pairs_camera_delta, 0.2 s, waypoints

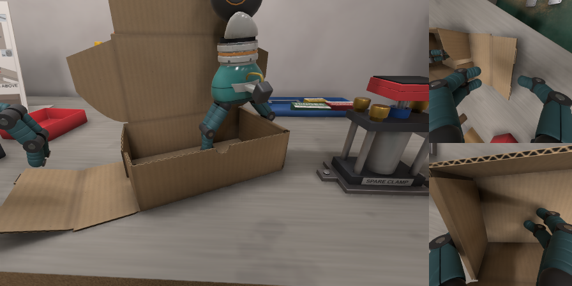R 47 5 385, 8 87 48, -91 25 -31, 94, tips 0 -53 146, 12 68 145, -12 49 146. L -247 41 249, 49 66 57, -77 64 -8, 60, tips 0 37 136, 12 -40 141, -12 -40 141. Base. Head -22 27. Camera 199, 0 -89 -45

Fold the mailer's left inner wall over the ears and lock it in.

R: position x=+3 y=+9 z=+4 rotation rx=+0.4 ry=+1.2 rz=-1.9 grip=-15 thumb thumb_x=+0 thumb_y=+7 thumb_z=+0 index index_x=+0 index_y=-11 index_z=+3 middle middle_x=+0 middle_y=-6 middle_z=+1 | L: position x=+8 y=+8 z=+10 rotation rx=+2.5 ry=+1.8 rz=-4.7 grip=+8 thumb thumb_x=+0 thumb_y=+6 thumb_z=+6 index index_x=+0 index_y=-2 index_z=+3 middle middle_x=+0 middle_y=-2 middle_z=+3 | base forward=+0 left=+0 turn_left=+0.0
